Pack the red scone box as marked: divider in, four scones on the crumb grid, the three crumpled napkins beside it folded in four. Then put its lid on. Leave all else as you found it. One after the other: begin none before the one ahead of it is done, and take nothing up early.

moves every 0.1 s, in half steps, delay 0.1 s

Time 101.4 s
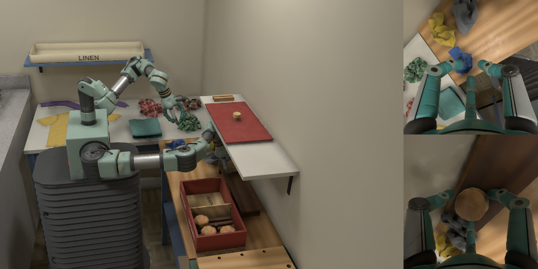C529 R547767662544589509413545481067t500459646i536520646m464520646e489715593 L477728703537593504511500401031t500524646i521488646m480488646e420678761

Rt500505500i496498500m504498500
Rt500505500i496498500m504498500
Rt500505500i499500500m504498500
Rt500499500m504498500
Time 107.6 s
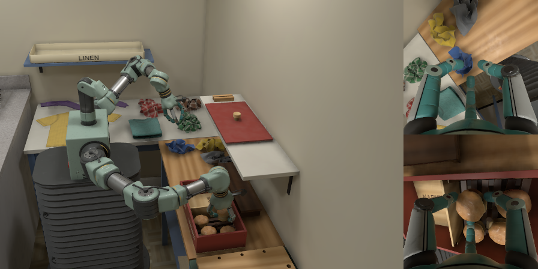C529 R532766569516594530466534412052t500466646i530518646m471516646e458714521 L478728703537593504511500401031t500524646i521488646m480488646e420678761

R502536504i495496498
R502528502
R500520502498500500500
hold
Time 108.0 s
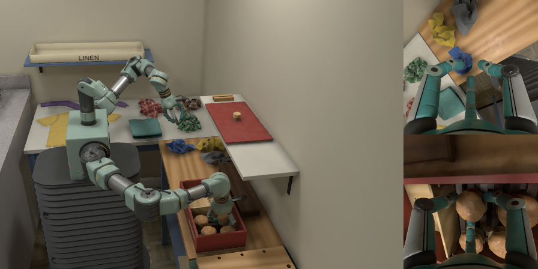C529 R533773569516594529466533412052t500466646i531518646m471516646e459717521 L477728703537593504511500401031t500524646i521488646m480488646e420678761

hold
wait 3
R498496504
Rm505498499
hold
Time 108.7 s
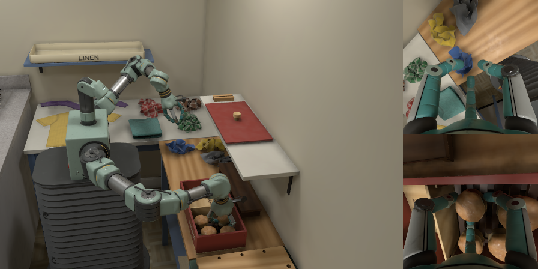C529 R533774569516595528466532412052t500466646i531518646m472515645e460718521 L477728703537593504511500401031t500524646i521488646m480488646e420678761

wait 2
Rt500502499i497498499m503499499
Rt500499500i499500500m500499500
Rt500498500i501501500m499501500
Rt500497500i502501500m497501500
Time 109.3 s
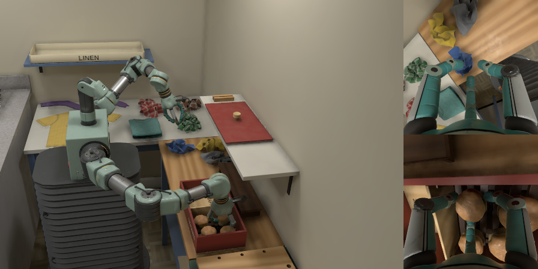C529 R533774570516595528466532412053t500466646i531518646m472516645e460718521 L477728703537593504511500401031t500524646i521488646m480488646e420678761

Rt500496500i503502500m497502500
Ri503502500m497502500
hold
Rt500498500i501500500m497502500
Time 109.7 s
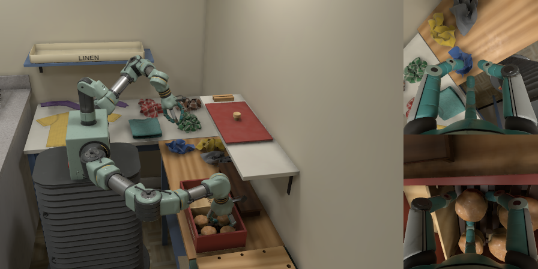C529 R533774570516595528466532412061t500461646i535521646m468518646e460718521 L477728703537593504511500401031t500524646i521488646m480488646e420678761

hold
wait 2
R496490502
R496482502
R494468500502500498500
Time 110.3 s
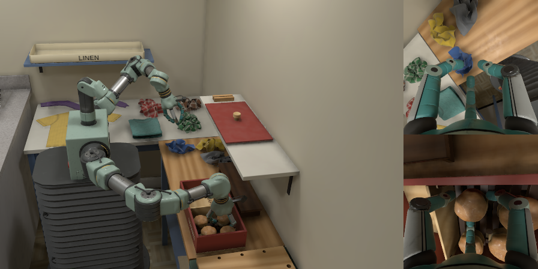C529 R533774570516595528466532412064t500460646i535520646m466519646e460718521 L477728703537593504511500401031t500524646i521488646m480488646e420678761

R494460500
R490452501
R488446501500500498500
R484444501500502496500
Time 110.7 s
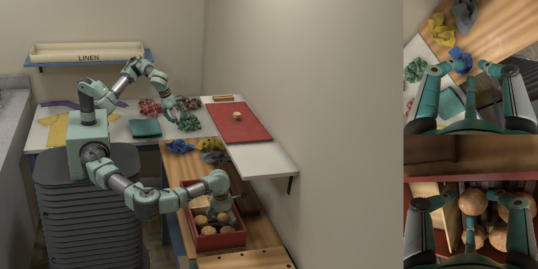C529 R532767570517594529466533412064t500460646i535520646m466519646e458715521 L477728702537593504511500401031t500524646i521488646m480488646e420678761

R482444503498502494500m499501501
R478452505
R480458505498500496500e492478496
R482466505498500498500
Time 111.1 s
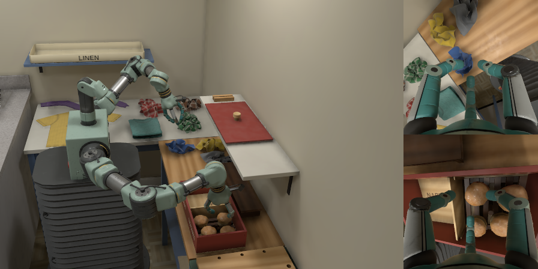C529 R529759570520594528466533412065t500460646i535520646m465520646e456712519 L477728703537593504511500401031t500524646i521488646m480488646e420678761

R486474505498500498500
R490484503
hold
hold
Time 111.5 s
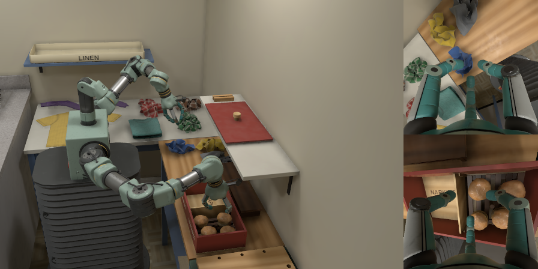C529 R527755570521594527466533412065t500460646i535520646m464520647e455710518 L477728703537593504511500401031t500524646i521488646m480488646e420678761

hold
R489490513t500507500i493496500m507496500 L499502510500498502500t500502500i502499500m498499500
R477484523498500500500t500511500i490494500m511494500 L501508522498496504500
R462476542496500500500t500511500i490494500m511494500 L504518536496492506500
R451470555494502500500t500501500i499499500m502499500 L507524548496488508500
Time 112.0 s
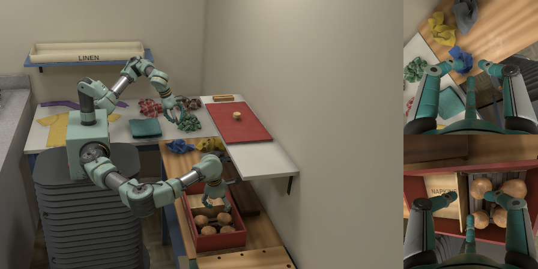C529 R525754572521594527466532412049t500468646i528516646m471516647e455709518 L478729704536593504512500401035t500526646i522488646m478487646e419679762

R444464569494500500500t500504499i494497498m506497498 L509530558495486510500
R438462578492500500500t500501500i499500500m501500500 L512536561495484512500
R439464584492500500500t500504500i496498500m505497499 L514542561495482514500
R439466588492502500500t500505499i494496499m507496498 L517546559495482516500
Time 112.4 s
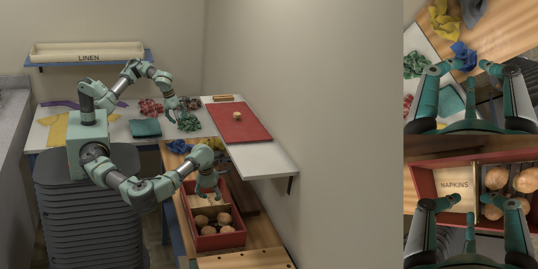C529 R516748584521595523466529410040t500471646i524514646m476514646e457705521 L480735714529596504520498402036t500526647i522487646m478487646e418684766

R441470592494500500500t500499500i501500500m500500501 L521550555495482516500
R445472593494500500500t500502499i497498499m503498499 L525554549495482516500
R447476595494500500500t500500501i501501501m497502501 L526556543495482514500
R449478597t500501500i498499500m502499499 L530558536497484514500
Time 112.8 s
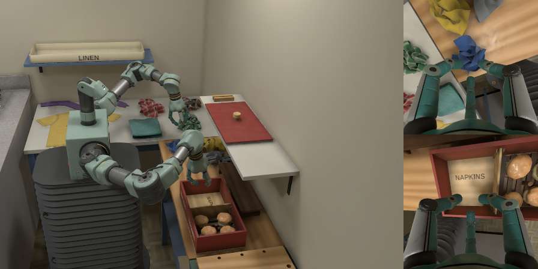C529 R507743599521596518466525409034t500473645i522512645m479512646e463700529 L483744723519598503531497405036t500526647i522487646m478487646e420690767

R451480597496500500500t500504499i494497498m506497498 L530560532497486514500
R452480599496500500500t500505499i493496498m507496498 L532562528497488514500
R454482599t500499501i502501501m497502501e543462588 L532564526495490514500
R456484599496500500500 L531564522495490512500
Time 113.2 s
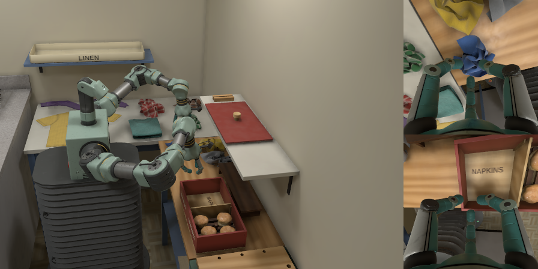C529 R500741614521597516465522409026t500477645i517510644m483510644e469696538 L488753728510599503539498408036t500526647i522487646m478487646e424694766

R461486592m494504502 L527560518497492512500
R467490582498500500500 L523552515499492510500
R474492566498500500500 L519540509498494508500
R481496547 L514528505
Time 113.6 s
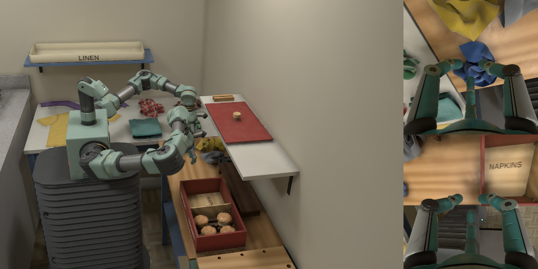C529 R493739632521597513465520409035t500474646i522512646m478513646e476689556 L494765732502600500544500410036t500526647i523487646m478487646e431700764

R488498527 L508516502498498502500
R493498510
hold
hold
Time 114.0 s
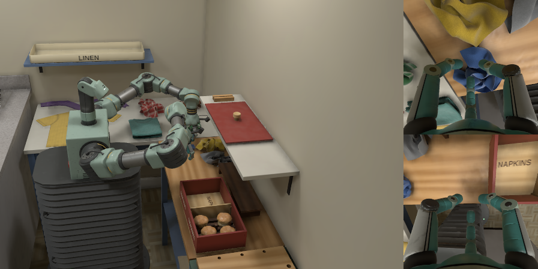C529 R491738637521597513465519408035t500474646i522512646m478513646e477688560 L495769732500600499545500411036t500526647i523487646m478487646e432702763

hold
hold
R498498496
hold
hold
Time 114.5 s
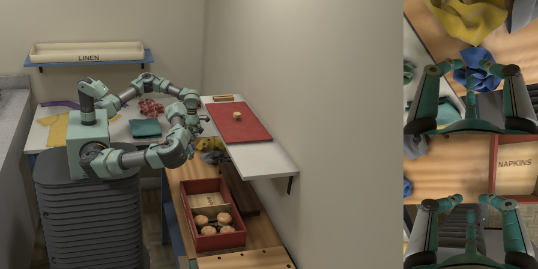C529 R491739637521597513465520408035t500474646i522513646m478513646e477688559 L495769732500600499545499411036t500526647i523487646m478487646e432702763

hold
R500498498
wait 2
L498502498
L500506498
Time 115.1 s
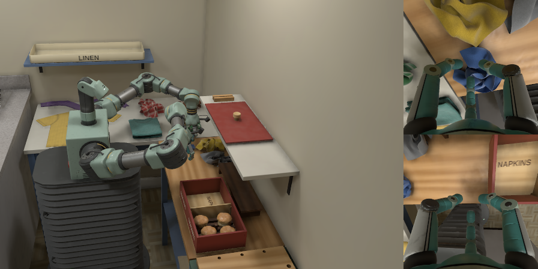C529 R491739636521597513465520408035t500474646i522513646m478513646e477688559 L495769732500600499545499411036t500526647i523487646m478487646e432702763

L500514498
L500520498
L500526498
L500530498
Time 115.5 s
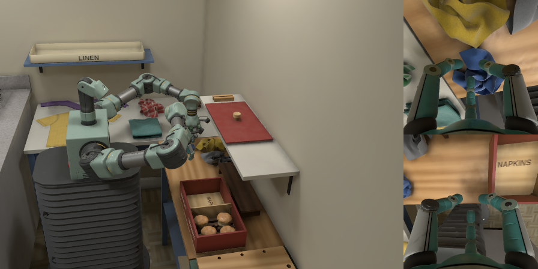C529 R491739636521597513465520408035t500474646i522513646m478513646e477688559 L496772732500600499545500411036t500526647i523487646m478487646e433704763

L500532500
L500530500
L498528500
L498524498
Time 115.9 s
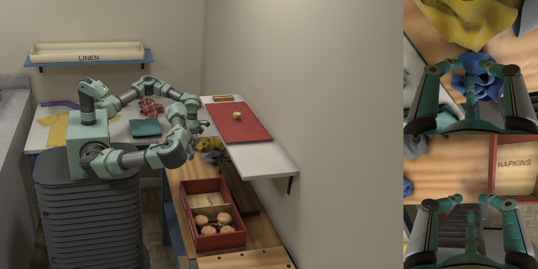C529 R491739636521597513465520408035t500474646i522513646m478513646e477688559 L496777732500600499545500411036t500526647i523487646m478487646e433707763

L498520498
L498514498
hold
Lm500500501
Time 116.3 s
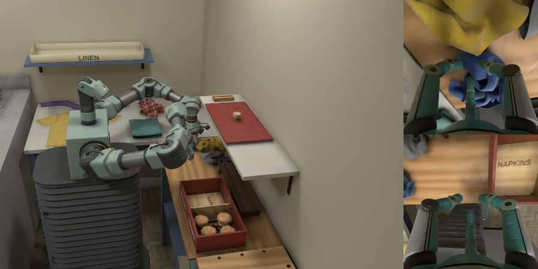C529 R491739636521597513465520408035t500474646i522513646m478513646e477688559 L496781732500600499545500411035t500526647i523487646m478487646e434709763

hold
hold
Lm499500500
Lm499500500
